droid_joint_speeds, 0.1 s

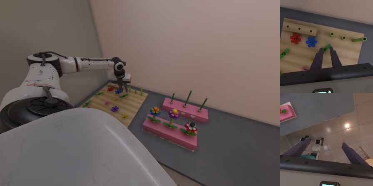R joints -29 130 54 112 128 -92 51, 366 -246 339, 0 0 -100, 0 -100 0, 128. L joints 52 90 -66 91 77 -66 52, 411 617 72, 20 20 -96, 72 -69 0, 27. Torso joints 391. Base. Head 51 40. Camera 124 66 550, 48 60 -64, 78 -63 0

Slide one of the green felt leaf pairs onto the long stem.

[0.00, 0.00, 0.00, 0.00, 0.00, 0.00, 0.00, 0.00, -0.03, -0.01, -0.02, -0.09, 0.03, 0.06, -0.07, 0.79, 0.000, 0.000, 0.000, 0.00, 0.00, 0.00]
